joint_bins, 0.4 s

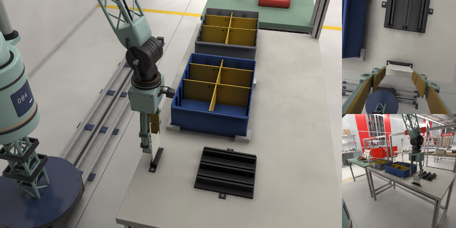R joints 11 44 110 0 25 -12, 747 -146 110, 1 0 -100, 1 -100 0, 89. Torso joints 237. Camera 1047 -994 985, -20 73 -65, 97 25 -1

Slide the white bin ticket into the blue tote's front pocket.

113 109 132 128 140 143 123 128
